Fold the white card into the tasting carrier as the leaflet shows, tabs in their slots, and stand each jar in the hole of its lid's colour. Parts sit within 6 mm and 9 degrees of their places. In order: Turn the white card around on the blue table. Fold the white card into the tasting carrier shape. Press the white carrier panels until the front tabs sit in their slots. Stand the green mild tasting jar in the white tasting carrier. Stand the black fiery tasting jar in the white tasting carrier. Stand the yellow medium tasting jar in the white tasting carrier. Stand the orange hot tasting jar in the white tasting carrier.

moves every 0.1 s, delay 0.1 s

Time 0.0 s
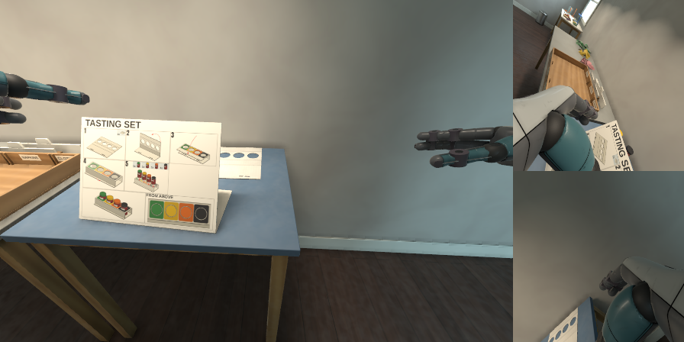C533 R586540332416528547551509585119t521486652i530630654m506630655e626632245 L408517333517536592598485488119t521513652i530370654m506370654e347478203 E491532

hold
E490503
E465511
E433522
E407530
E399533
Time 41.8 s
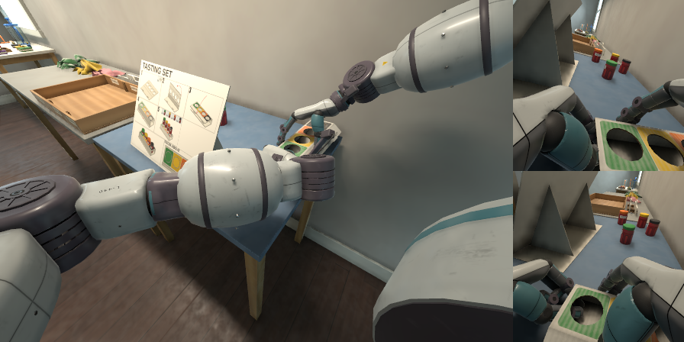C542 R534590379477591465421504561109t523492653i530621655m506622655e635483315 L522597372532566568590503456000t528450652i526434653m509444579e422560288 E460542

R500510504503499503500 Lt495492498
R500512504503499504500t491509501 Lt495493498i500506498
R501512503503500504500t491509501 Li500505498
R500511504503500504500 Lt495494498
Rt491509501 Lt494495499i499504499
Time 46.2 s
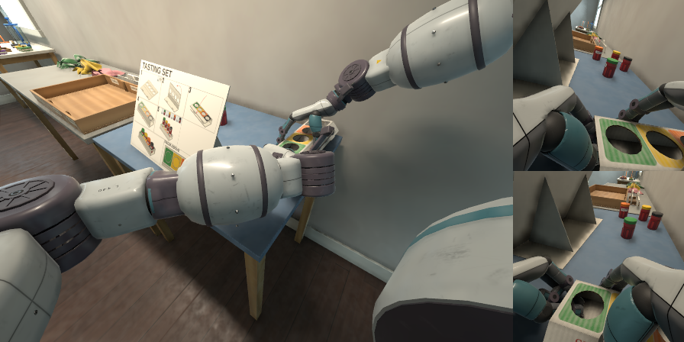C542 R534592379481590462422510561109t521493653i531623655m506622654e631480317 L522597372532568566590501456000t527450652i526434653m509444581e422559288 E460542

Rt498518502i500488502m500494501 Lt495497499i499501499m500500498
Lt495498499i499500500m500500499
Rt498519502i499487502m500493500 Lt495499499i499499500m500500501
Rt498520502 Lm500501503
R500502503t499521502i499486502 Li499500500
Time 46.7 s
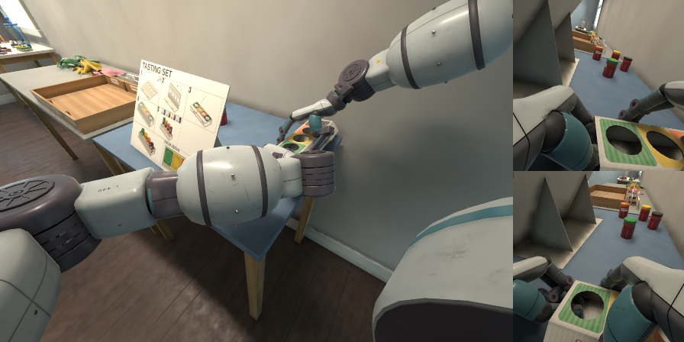C542 R534592379481590462422509561106t520495653i531622655m506621655e631480317 L522597372532568566590501456000t527451652i526435653m509445580e422559288 E460542

Rt499521501m500493500 Lt495496499i500502499m500500501
R500502503t499522501i500486502 Lt495492498i500505498m500499498
R500501503t499522501i500485502m500493500 Li500506498
R500501503t500522501i499484502m500492500 Lt495491497i500508498m500500498
R500501503 Lt495492497i500507498
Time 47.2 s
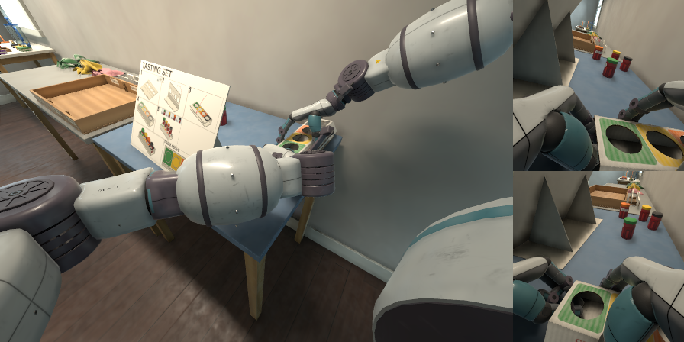C542 R533592379481590462421509561101t520499654i531621655m506620654e631480317 L522597372532568566590500456000t527450652i526434653m509444580e422559287 E460542

Lt495493498i500506498m500500499
Lt495496498i500503499
Lt495498499i500501500
Lt495499499i499499500m500500501
Ri500484502m500493500 Lt495499500m500501503
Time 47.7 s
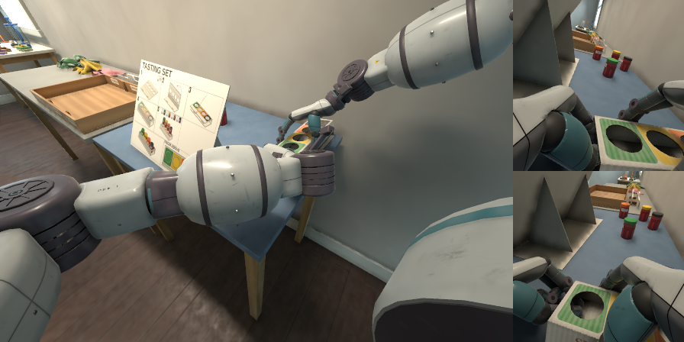C542 R533592379481590462421509561096t520502654i530619655m506619654e631480318 L522597372532568566590501456000t527451652i526435653m509444579e422559287 E460542

hold
Lt495495499i500503500
Lt495493498i500506499m500499499
Lt495494498i500505499m500499498
Lt495495498i500502499m500499498
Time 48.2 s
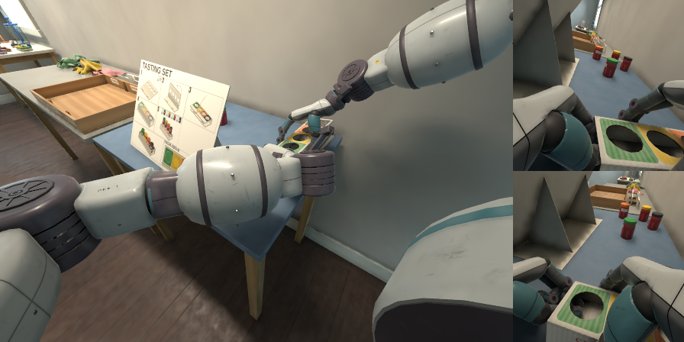C542 R533592379481590462421509561094t520503654i531618655m506618655e631480318 L522597372532568566590500456000t527450652i526435654m509445581e422559287 E460542

Lt495497499i499500500m500500498
Lt495499499i499499500m500501500
Lt495500500i499498501m500501502
Lt495501500i499497501m500501504
Lt495499500i499498501m500500504
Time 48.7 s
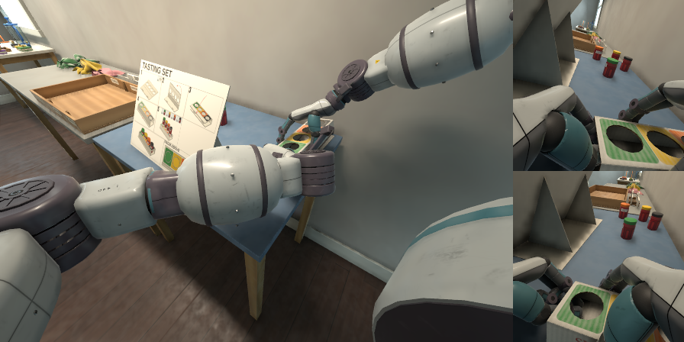C542 R533592379481590462421509561093t520504654i531618655m506618655e631480318 L522597372532568566590501456000t527451652i526435653m509445581e422559287 E460542

hold
R501502502 L502515502498500500500t495500500
R501503502501499502500 L502516501500500499500i499497501m500500501
R502504501503499504500 L501516501503501498500t494501500m500500502
R503505500504500506500t501518500i499483501m500491500 L501516501506501497500t494502500i498496501m500500502e495508496
